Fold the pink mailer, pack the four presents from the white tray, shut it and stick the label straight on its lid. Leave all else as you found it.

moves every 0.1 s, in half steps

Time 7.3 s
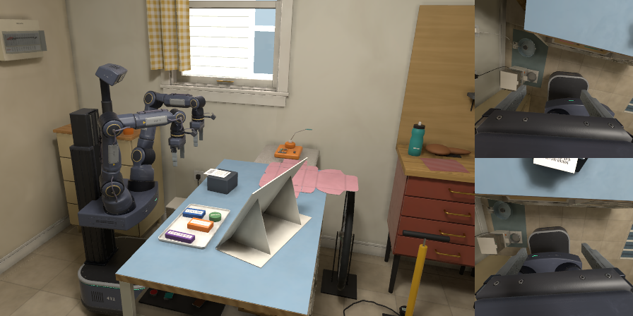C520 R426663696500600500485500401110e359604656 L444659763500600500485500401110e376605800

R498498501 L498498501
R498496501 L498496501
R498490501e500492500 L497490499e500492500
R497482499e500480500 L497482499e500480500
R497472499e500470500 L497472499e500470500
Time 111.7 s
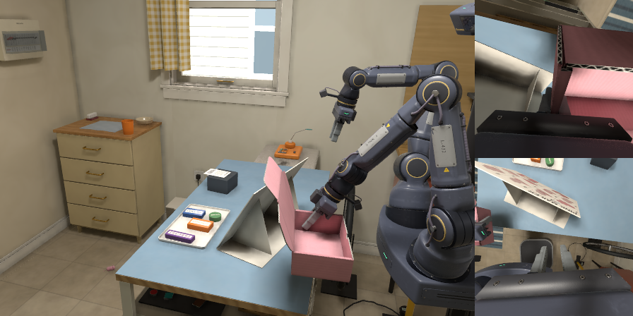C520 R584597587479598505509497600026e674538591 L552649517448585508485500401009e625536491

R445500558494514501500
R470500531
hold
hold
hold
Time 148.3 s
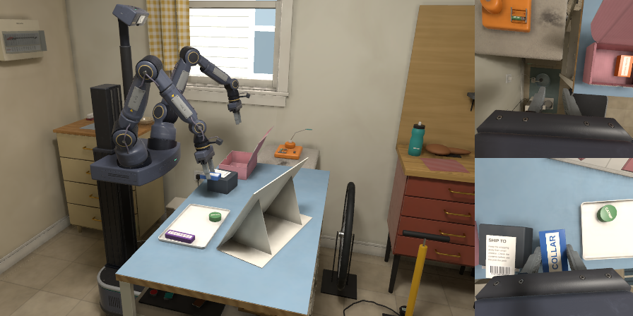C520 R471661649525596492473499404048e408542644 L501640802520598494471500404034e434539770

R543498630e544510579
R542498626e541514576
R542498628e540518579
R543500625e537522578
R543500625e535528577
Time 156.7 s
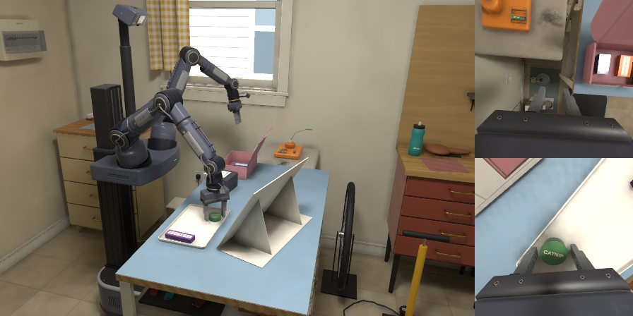C520 R477688598500600500412500453066e429571621 L501640802520598494471500404034e434539771

R498498501500498500472
hold
hold
hold
hold
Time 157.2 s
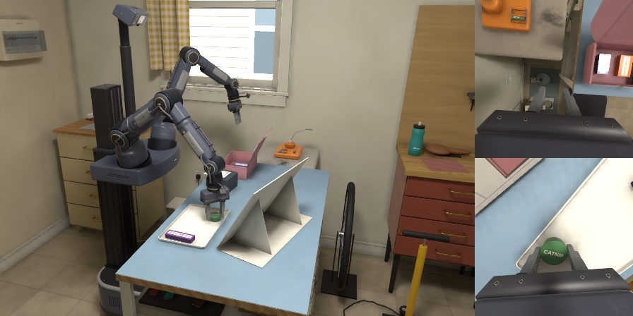C520 R477688598500600500412500452050e429571621 L501640802520598494471500404034e434539771

hold
R498496501
R498478501
R498460501
R498466501
hold
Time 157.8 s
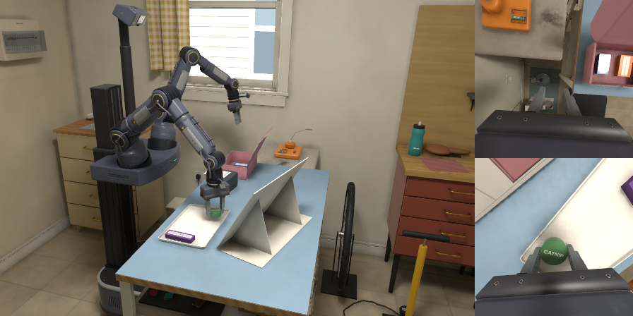C520 R477682599500600500412500452050e427567622 L501640802520598494471500404034e434539771

hold
hold
hold
hold
R504458533500496500500
R511422568500490500500
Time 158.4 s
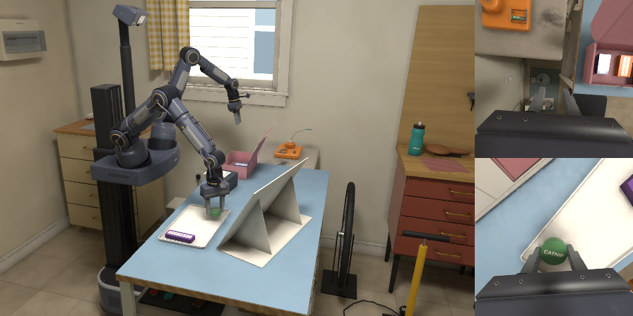C520 R477682599500600500412499452050e426566624 L501640802520598494471500404034e434539771

R517418602500484500500
R519444621500482500500
R520468631500476500500
R522480635500472500500
R522490635502472499500
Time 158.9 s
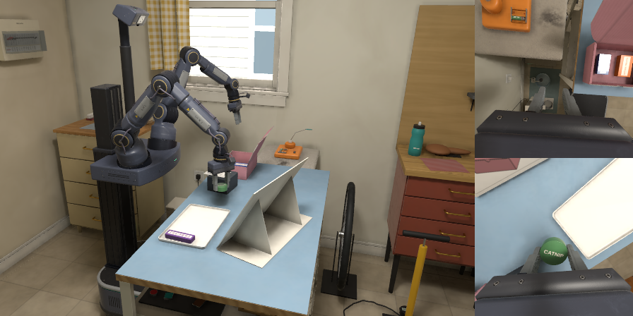C520 R483667630500600499423500436050e425555639 L501640802520598494471500404034e434539770

R522494635502474499500
R522494635500476500500
R522494635500476500500
R522494637502476499500
R522494635502476499500
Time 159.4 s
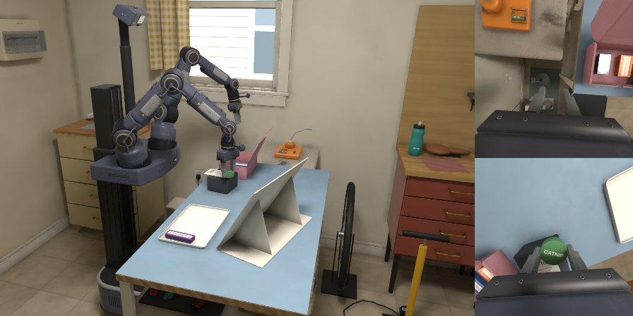C520 R489666665500600500439500421050e430556655 L501640802520598494471500404034e434539770

R523494632500476500500
R521494633500474500500
R520494631502476499500
R522494635502476499500
R523496632502476499500
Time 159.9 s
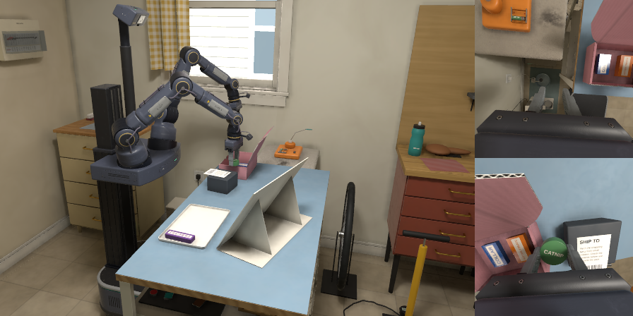C520 R496664700500600500458500409050e436562673 L501640802520598494471500404034e434539770

R520496627500476500500
R516494609500480500500
R510496576502486499500
R506496541502492499500
R500498511
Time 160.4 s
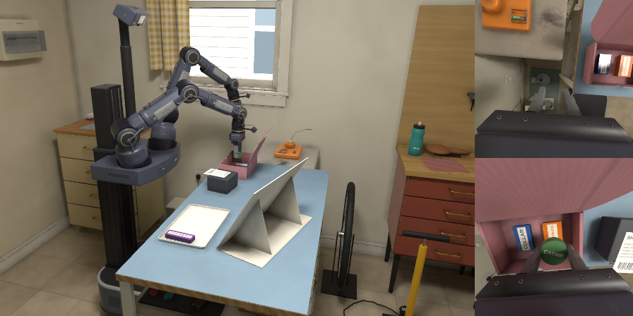C520 R500664724500600500472500404050e439572687 L501640802520598494471500404034e434539770

hold
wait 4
R497498497
hold
hold
hold
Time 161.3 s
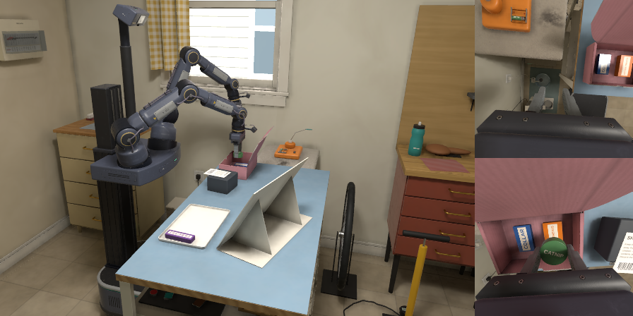C520 R500664724500600500472500404050e439572687 L501640802520598494471500404034e434539770

R495528498
R494558496500498500500
R494576496
R497568497
R497556499
